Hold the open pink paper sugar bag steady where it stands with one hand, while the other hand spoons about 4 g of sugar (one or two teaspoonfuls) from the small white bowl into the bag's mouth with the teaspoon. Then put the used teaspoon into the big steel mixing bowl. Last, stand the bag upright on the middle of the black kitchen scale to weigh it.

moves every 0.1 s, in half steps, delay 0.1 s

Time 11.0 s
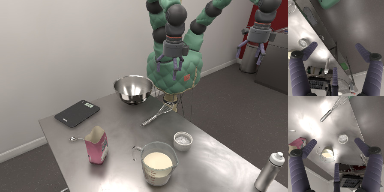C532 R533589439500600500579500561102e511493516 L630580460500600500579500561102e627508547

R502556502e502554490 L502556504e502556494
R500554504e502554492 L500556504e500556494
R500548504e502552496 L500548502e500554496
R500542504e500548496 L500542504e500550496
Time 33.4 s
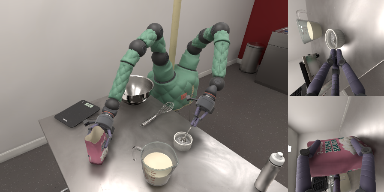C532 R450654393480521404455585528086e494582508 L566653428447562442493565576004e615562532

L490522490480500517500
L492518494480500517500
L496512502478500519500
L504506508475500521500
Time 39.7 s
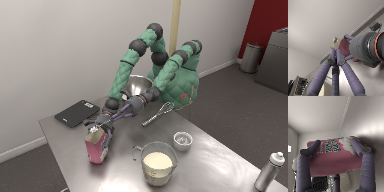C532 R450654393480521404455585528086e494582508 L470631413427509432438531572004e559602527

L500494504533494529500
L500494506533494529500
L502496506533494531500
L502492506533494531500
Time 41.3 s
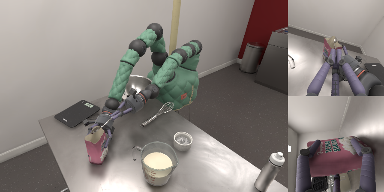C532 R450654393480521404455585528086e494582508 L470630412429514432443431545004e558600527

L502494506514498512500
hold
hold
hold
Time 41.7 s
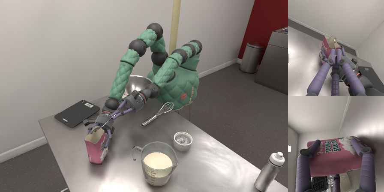C532 R450654393480521404455585528086e494582508 L470629412428515432449422537004e558601527

hold
R500496502500500500494 L516488512500502496500
L530476519502506494500
L549458527504510490500
L561450538506514486500
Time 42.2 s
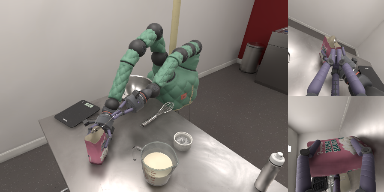C532 R450654393481521404455585528086e494582508 L472628413428516433448423537004e560597527

L565448548509520480500
R500494504 L561452560511524476500
R500486504 L554458567515528472500
R498476506500502500500 L550462573515530468500
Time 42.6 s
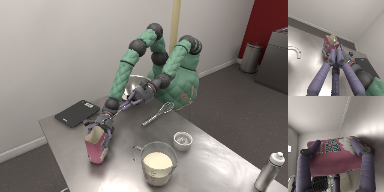C532 R450654393481521404455585528085e494582508 L482620419424526441445426539004e569578528

R496458510 L550462575517532466500
R492440514 L550462579515532466500
R481430526498504500500 L550464581517532466500
R469434541498506500500 L548468583517532466500
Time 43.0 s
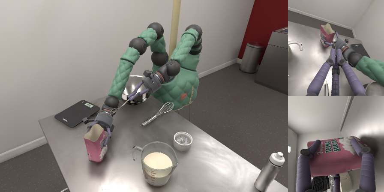C532 R449650394480522405455584529085e495579510 L490614430421544458440433544004e577564533

R450446565498508500500 L546472587517532466500
R436458582498510500500 L544474591515532466500
R428470594498512500500 L540478599515532466500
R424474598498514500500 L537482605515532466500
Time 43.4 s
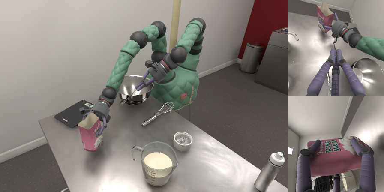C532 R442642403476522405456584531085e496571516 L498609444425562477437441550004e581556537

R423478602498514500500 L533488611515532466500
R425480604498514500500 L529492617517532466500
R427484606498514500500 L527496625517532466500
R429488606498516500500 L525500629517532466500
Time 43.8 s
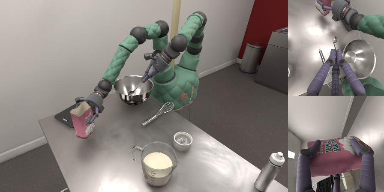C532 R429639420469522408459585534085e495567523 L504607462435576496436449557004e582549543

R433494608498516500500 L523504627515532468500
R437498610500516500500 L521510621515530470500
R439502613500516500500e497502526 L515522604513526474500
R441504615500518500500 L512538586511522478500
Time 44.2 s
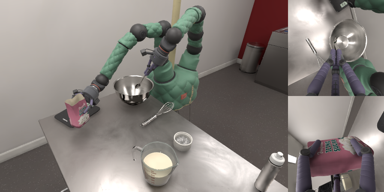C532 R418639438461522411462585537085e495565528 L508608483451586513438455564004e581543550

R443506615498518500500 L504558562506516484500
R445508613498518500500 L499574542504510490500
R449514603498516500500 L493584526502506494500
R454518587498512500500e472510507 L492592518502504496500
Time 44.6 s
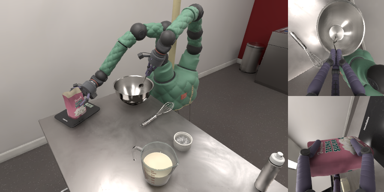C532 R408641457452522415466585541085e495565533 L509617494463590522440458568004e579541553

R466520561e466514501 L490594514
R477518539e466510497 L492592512502502498500
R490510520e480508497 L494580510
L496564508
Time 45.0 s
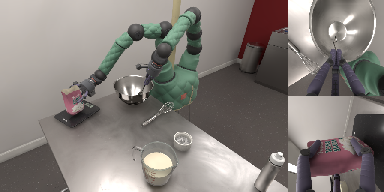C532 R402645469448522418468585542085e491566534 L507633496465590524441459569004e575546549

L500544506
L500526504498500500500
L502512504
hold
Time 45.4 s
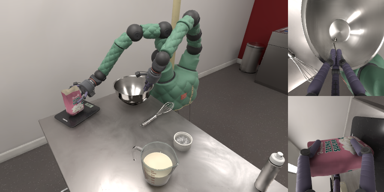C532 R401646470448522418468585543085e490567534 L506643497465590525441459569004e574549547

hold
hold
L500498504500500500511
hold
hold
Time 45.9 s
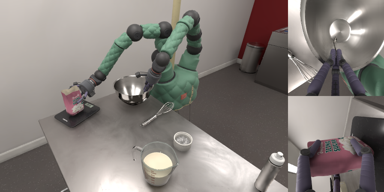C532 R401646470448522418468585543085e490567534 L506644497465591524441459569004e574549547

hold
hold
L502496502
hold
hold
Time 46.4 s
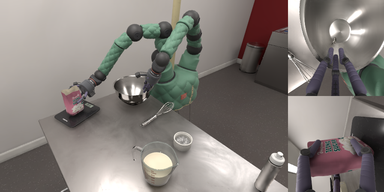C532 R401646470448522418468585543085e490567534 L506644497465591524441459569017e573549547

L504488500
L508474498
L516452492500500500503
L524430487
L535414477500500500513
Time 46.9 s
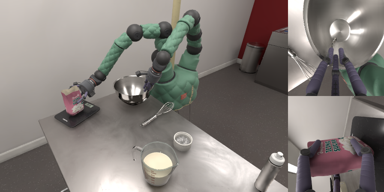C532 R401646470448522418468585543085e490567534 L507641496465591524441459569017e575548547

L543404465
L551402455500500500525
L555402449
L551410451500500498512
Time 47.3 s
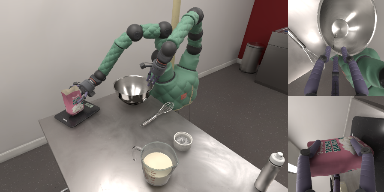C532 R401646470448522418468585543085e490567534 L514626491465591524441459569039e580545548

L543426459
L531448473
L516472488
hold
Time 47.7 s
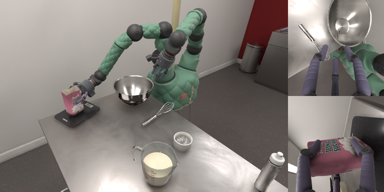C532 R401646470448522418468585543085e490567534 L522613483466591524440459569051e583546545

hold
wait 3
L500498502
hold
hold
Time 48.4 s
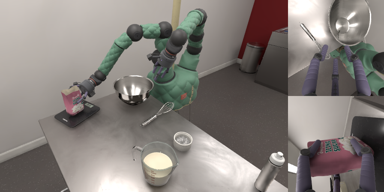C532 R401646470448522418468585543085e490567534 L522611482466591524440459569051e583547545

L500496502
hold
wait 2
R500504502498500502500
R500514502496502502500
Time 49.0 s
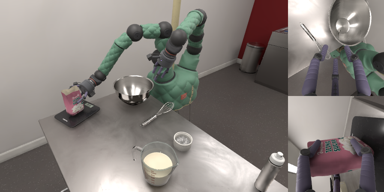C532 R401646470448522418468585543085e490567534 L522611481466591524440459569051e583547545

R500518502
R502512504
hold
R502498504500498500517
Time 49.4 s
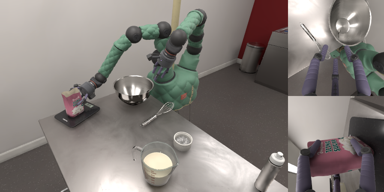C532 R401649470447520418468585542085e489569533 L522611481466591524440459569051e583547545

hold
R500498502500500500500
hold
hold
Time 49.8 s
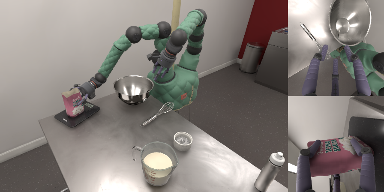C532 R401649470447521418468585542088e488569533 L522611481466591524440459569051e583547545

hold
R502498506
R508494514
R515488526
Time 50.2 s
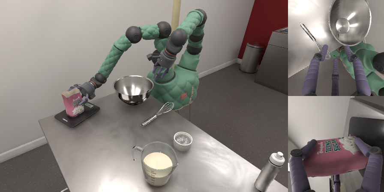C532 R401649470447520418468585542102e488570533 L522611481466591524440459569051e583547545

R527482541
R535478555
R538472563
R538466563e526458515
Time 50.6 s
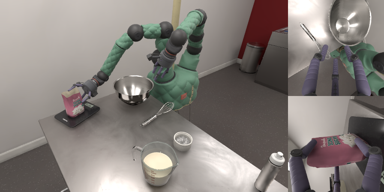C532 R405647475447521418468585542102e492567535 L522611481466591524440459569051e583547545

R538450563
R537434559
R531432549
R523444539
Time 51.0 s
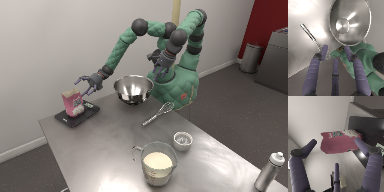C532 R411640486447520418468585542102e498559538 L522611481466591524440459569051e583547545

R513466524
R506482512
hold
hold
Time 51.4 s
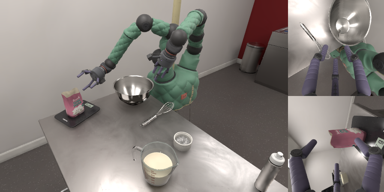C532 R414633490447521418468585542102e504554539 L522611481466591524440459569051e583547545

hold
hold
hold
hold
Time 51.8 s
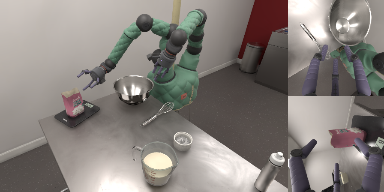C532 R415633490447520418468585542102e504554539 L522611481466591524440459569051e583547545

hold
hold
hold
hold
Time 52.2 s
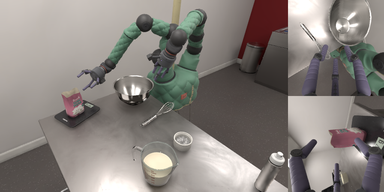C532 R415633490447520418468585542102e504554539 L522611481466591524440459569051e583547545

done
